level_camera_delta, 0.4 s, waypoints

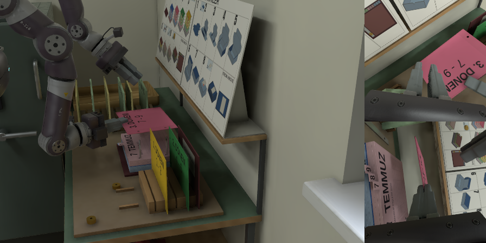R -189 488 1226, 77 1 64, -2 -100 4, 1. L -152 377 1318, 73 69 -4, -39 36 -85, 15. Base. Camera 1391, -1 37 93, 100 2 0

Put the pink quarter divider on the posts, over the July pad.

R498515505505506502499 L500500500 B500500500
